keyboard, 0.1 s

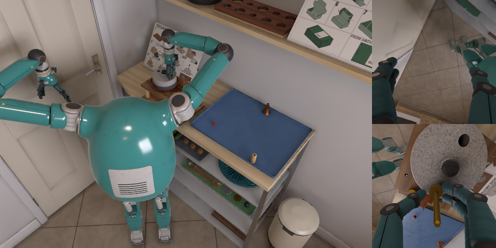R -88 983 1309, 0 100 0, 18 0 98, 27, tips 0 -23 145, 12 22 146, -12 22 146. L -654 959 1090, 1 100 0, 97 -1 -25, 126, tips 0 75 145, 12 -74 147, -12 -74 147. Base. Camera 1198, 0 73 69, 100 0 0

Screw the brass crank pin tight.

R> f1
